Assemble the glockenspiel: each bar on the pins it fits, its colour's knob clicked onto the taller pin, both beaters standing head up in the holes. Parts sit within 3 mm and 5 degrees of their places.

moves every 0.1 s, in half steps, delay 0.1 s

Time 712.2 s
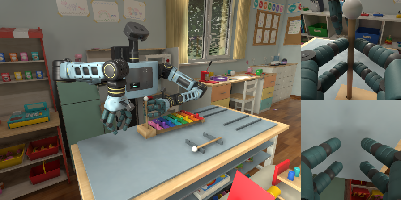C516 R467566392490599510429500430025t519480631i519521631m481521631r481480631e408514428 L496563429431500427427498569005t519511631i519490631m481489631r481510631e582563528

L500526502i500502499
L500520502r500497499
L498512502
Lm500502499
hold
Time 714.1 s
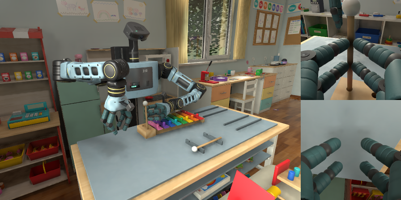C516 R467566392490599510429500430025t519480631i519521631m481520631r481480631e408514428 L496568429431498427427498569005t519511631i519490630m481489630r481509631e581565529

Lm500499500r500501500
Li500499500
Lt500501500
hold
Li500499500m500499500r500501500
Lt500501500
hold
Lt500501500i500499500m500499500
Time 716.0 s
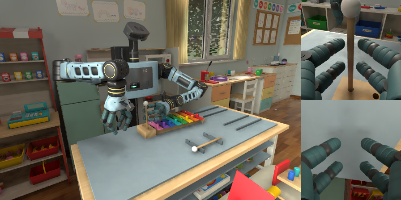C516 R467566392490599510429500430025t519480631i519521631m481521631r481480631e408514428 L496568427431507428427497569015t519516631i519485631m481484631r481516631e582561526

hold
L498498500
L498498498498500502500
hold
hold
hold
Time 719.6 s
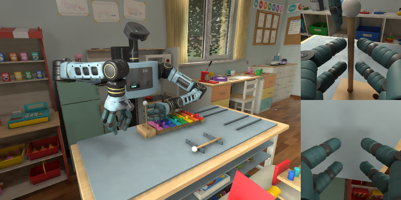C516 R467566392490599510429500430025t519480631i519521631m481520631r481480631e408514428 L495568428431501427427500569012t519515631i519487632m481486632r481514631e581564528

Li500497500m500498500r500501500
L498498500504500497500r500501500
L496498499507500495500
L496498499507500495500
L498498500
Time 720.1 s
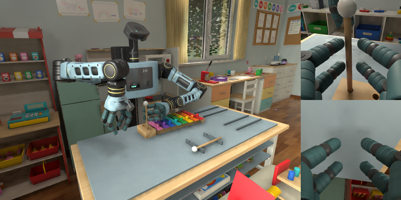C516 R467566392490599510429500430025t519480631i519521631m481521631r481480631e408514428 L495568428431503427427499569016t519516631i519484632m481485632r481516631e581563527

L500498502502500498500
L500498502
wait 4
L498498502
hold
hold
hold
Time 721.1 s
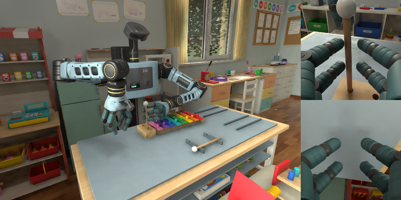C516 R467566392490599510429500430025t519480631i519521631m481521631r481480631e408514428 L495567428431505428427500569016t519516631i519484632m481484632r481516631e582562527

L500498498504500501500
L501498496507500503500
L501498496507500503500
hold
hold
L500500502
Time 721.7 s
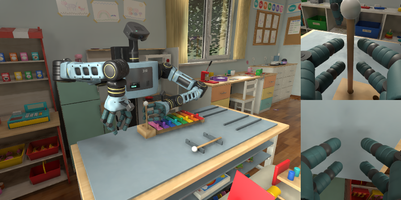C516 R467566392490599510429500430025t519480631i519521631m481521631r481480631e408514428 L495567427431507428427496569016t519516631i519484632m481484632r481516631e582561525

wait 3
Lt500495500i500506500m500506500r500494500
hold
Lt500495500i500506500m500506500r500494500
Lt500495500i500506500m500507500r500494500
Lt500499500i500503499m500504499r500497499
Lt500498499i500504498m500504498r500496498
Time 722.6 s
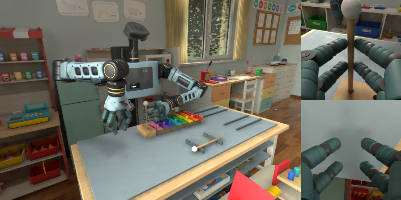C516 R467566392490599510429500430025t519480631i519521631m481520631r481480631e408514428 L495568427431507428427496569006t519511632i519489632m481489632r481511632e582561525

L501500504498498500500
L501500508494500501500
L502500510492500501500
L502500510490500502500
L501500508490500504500
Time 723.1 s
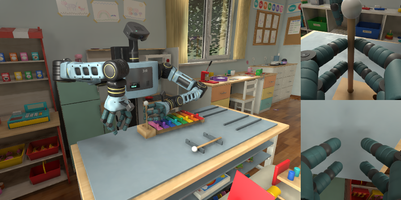C516 R467566392490599510429500430025t519480631i519521631m481521631r481480631e408514428 L495568427431505428427497569006t519511631i519489631m481489632r481511632e582562526

L501500508492500503500
L501500506494500501500
hold
L501498504498500500500
hold
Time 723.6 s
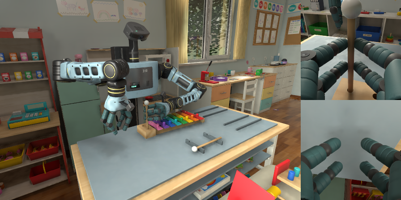C516 R467566392490599510429500430025t519480631i519521631m481521631r481480631e408514428 L496568428431500427427500569006t519511631i519489631m481489632r481511632e581564528

hold
hold
Lt500501500i500499500m500499500r500501500
hold
hold
Lt500501500i500499500m500499500r500501500
hold
hold
Lt500501500i500499500m500499500r500501500
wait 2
Lt500505499i500495499m500495499r500505499
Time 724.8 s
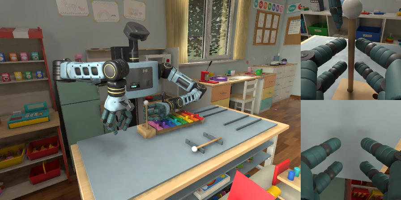C516 R467566392490599510429500430025t519480631i519521631m481521631r481480631e408514428 L496568429431500427427500569010t519513631i519487632m481487632r481513632e581564528

hold
Lt500504500
Li500498500r500502500
L506500509
L518498521
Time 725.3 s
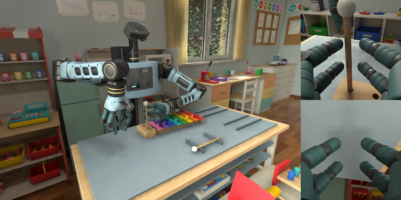C516 R467566392490599510429500430025t519480631i519521631m481520631r481480631e408514428 L496568429431500427427500569020t519518631i519482631m481482631r481518631e581564528

L533498537
L545498549500500498500
L546496545503498491500
L541494528507494483500
L541494501515492469500
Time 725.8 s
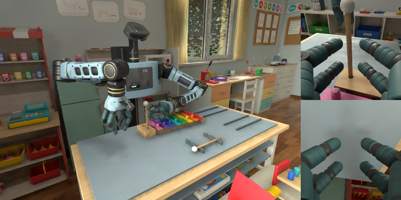C516 R467566392490599510429500430025t519480631i519521631m481521631r481480631e408514428 L503567436432502427427501568020t519518631i519482631m481482631r481518631e587559537

L551496477521488454500
L568500458527486441500
L585506441533484430500
L598510431538486425500
L605514424542488422500
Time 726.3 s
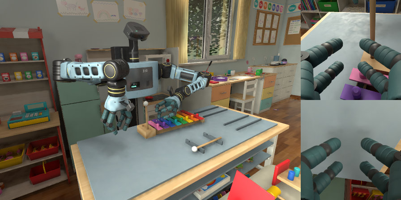C516 R467566392490599510429500430025t519480631i519521631m481520631r481480631e408514428 L513568430443532425424515564020t519518631i519482631m481482631r481518631e591542532

L608514419544490422500
L608516417546492421500
L602518416548496423500
L598522419550498425500
L585524425549500431500
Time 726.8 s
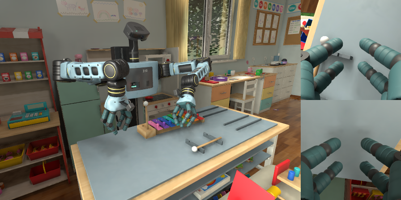C516 R467566392490599510429500430025t519480631i519521631m481520631r481480631e408514428 L536574413477575438434534567020t519518631i519482631m481482631r481518631e583519515

L570524436549502439500
L549522453540502451500
L530518471532502462500
L516514485522500474500
L505508495512500484500
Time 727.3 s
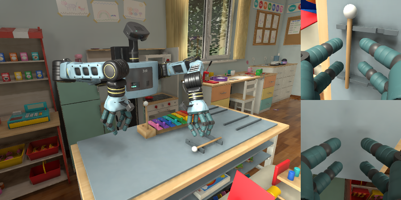C516 R467566392490599510429500430025t519480631i519521631m481520631r481480631e407514428 L551579401513594468450534580020t519518631i519482631m481482631r481518631e559519493

hold
hold
hold
hold
hold
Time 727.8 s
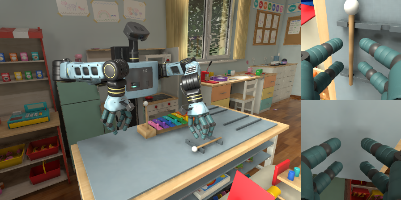C516 R467566392491599510429500430025t519480631i519521631m481520631r481480631e407514428 L552581400518594471452534581020t519518631i519482631m481482631r481518631e557519492

hold
L501500504
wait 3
L502508502
L504516499
L505528495
L507532493
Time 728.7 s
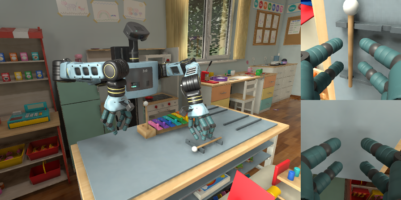C516 R467566392491599510429500430025t519480631i519521631m481520631r481480631e407514428 L552582400518594471452534581020t519518631i519482631m481482631r481518631e557520491

L505534493
L505528493
L504522497
L504514499
hold
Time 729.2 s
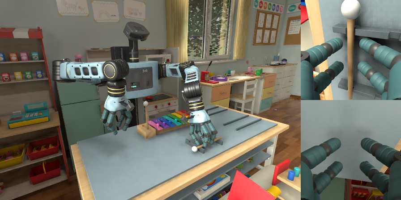C516 R467566392491599510429500430025t519480631i519521631m481520631r481480631e407514428 L553588398518594471452534581020t519518631i519482631m481482631r481518631e555525490

hold
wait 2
Lt500495500i500505500m500505500r500495500
L498498502498500500500
Lt500495500i500505500m500505500r500495500
L501498504t500495500i500505500m500505500r500495500
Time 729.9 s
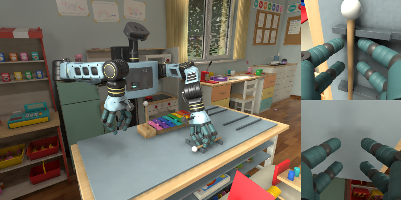C516 R467566392491599510429500430025t519480631i519521631m481521631r481480631e407514428 L553589398518594470452534581012t519514631i519486631m481486631r481514631e554525490

Lt500495500i500505500m500505500r500495500
Lt500495500i500505500m500505500r500495500
L501496504t500499499i500501499m500501499r500499499
L501492504t500497498i500505498m500505498r500496498
L500482502
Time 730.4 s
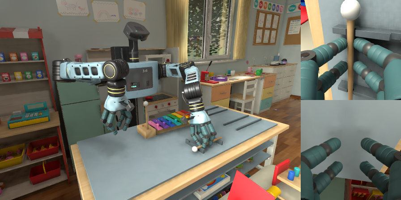C516 R467566392491599510429500430025t519480631i519521631m481521631r481480631e407514428 L553589398518594470452535580006t519511632i519488632m481489632r481511632e555525490

L500472502m500504498
L501468504
L501470504
L501478504
hold
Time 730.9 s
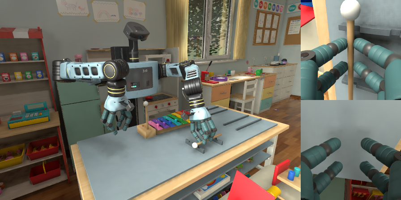C516 R467566392491599510429500430025t519480631i519521631m481520631r481480631e407514428 L553584398518594470452535580005t519510631i519489631m481489631r481511631e555522490

hold
hold
hold
L499482506497500505500
L498464511491500510500
L490442526483498517500
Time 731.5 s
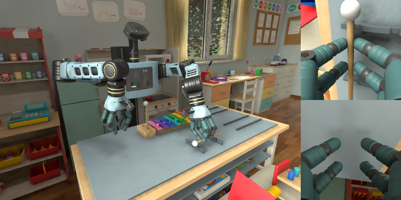C516 R467566392491599510429500430025t519480631i519521631m481520631r481480631e407514428 L553583398517594470452535580005t519510631i519489631m481489631r481511631e555522490

L479426542476498526500e584446563
L462418565467498536500
L447418582464500542500
L433426594462500549500
L421436600462500553500
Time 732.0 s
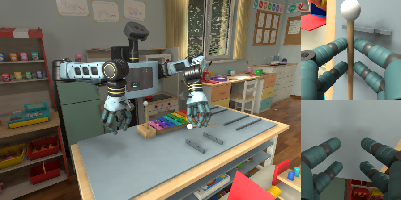C516 R467566392491599510429500430025t519480631i519521631m481520631r481480631e407514428 L546567408499587451443539572005t519510631i519489631m481489631r481511631e576511508

L413446598463502557500
L404454595465504557500
L397462588465506559500
L388470582465506561500e537538563
L380478571466508564500
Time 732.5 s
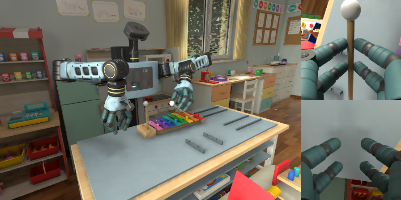C516 R467566392491599510429500430025t519480631i519521631m481521631r481480631e408514428 L530558424472568433431534564005t519510631i519489631m481489631r481511631e588513525

L372486562466512566500
L367494553468516566500
L367500542469518568500
L378508533470518566500e471706495
L398516523472516561500e448712507
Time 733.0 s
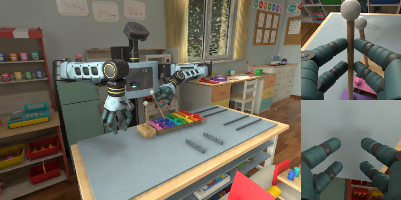C516 R467566392490599510429500430025t519480631i519521631m481520631r481480631e408514428 L505554435444533424424516563005t519510631i519489631m481489631r481511631e591532529

L432522515476512549500e442678520
L461524509482508537500e448632527
L481518505
L492512503494502513500
hold
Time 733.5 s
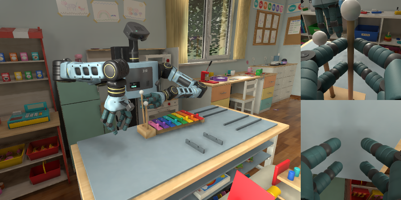C516 R467566392491599510429500430025t519480631i519521631m481521631r481480631e408514428 L490557438432502427427502568005t519510631i519489631m481489631r481511631e582565531

hold
hold
hold
L498502500
L498506500
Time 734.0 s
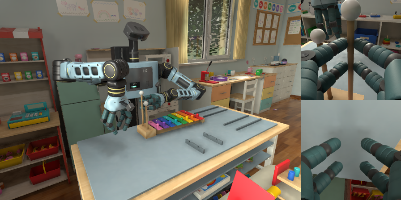C516 R467566392490599510429500430025t519480631i519521631m481521631r481480631e408514428 L490558438431500427427501569005t519510631i519489631m481489631r481511631e581566532

L498510500
L500514502e496508503
L500514502e495510505
L500514502e495510505
L500510502e496506503
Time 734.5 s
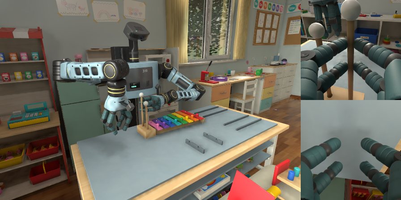C516 R467566392490599510429500430025t519480631i519521631m481521631r481480631e408514428 L490560438431500427427501569005t519510631i519489631m481489631r481511631e581568532

Le498502502
hold
hold
hold
L501506504500502500500
L501514504498502500500t500498500m500503499e497508505
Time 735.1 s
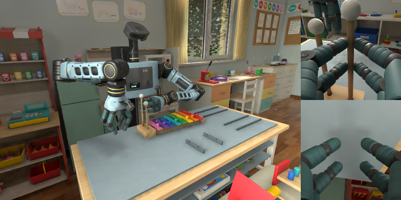C516 R467566392490599510429500430025t519480631i519521631m481520631r481480631e408514428 L490561438431500427427501569005t519510631i519489631m481489631r481511631e580569533

L501522504t500499500i500504498r500497499e493514507
L500528502e491518510
L498526502m500502499
L498520502i500503499r500498499
L500512502
